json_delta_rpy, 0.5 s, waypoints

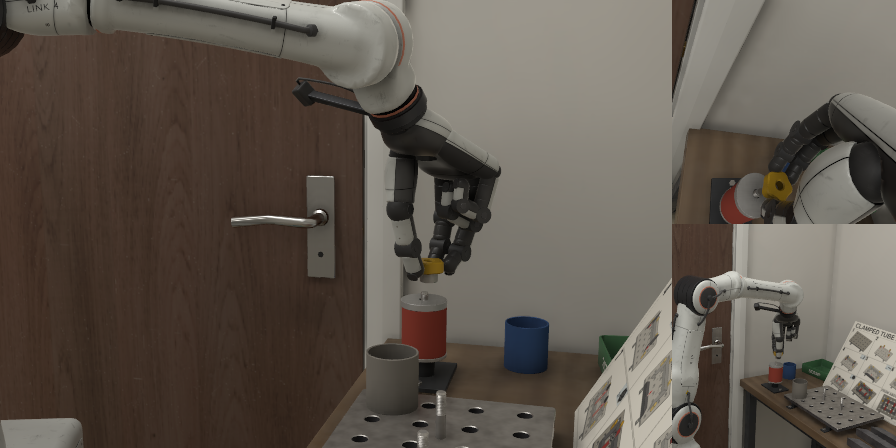R 638 72 153, 1 0 -100, 77 63 1, 27, tips 22 39 176, 34 88 178, 9 87 177, -14 61 79, -31 59 72. Camera 457 -957 388, 6 98 -18, 100 -7 -1

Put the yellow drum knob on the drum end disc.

{"arm": {"position": {"x": -7.3, "y": 3.3, "z": -6.9}, "rotation": {"roll": 0.0, "pitch": 0.8, "yaw": 0.8}, "grip": 0.09, "thumb": {"thumb_x": 1.0, "thumb_y": 16.0, "thumb_z": -4.0}, "index": {"index_x": -1.0, "index_y": -9.0, "index_z": -3.0}, "middle": {"middle_x": 0.0, "middle_y": -6.0, "middle_z": -3.0}, "ring": {"ring_x": -0.2, "ring_y": 0.3, "ring_z": -0.4}, "little": {"little_x": 0.6, "little_y": 0.0, "little_z": 0.1}}}
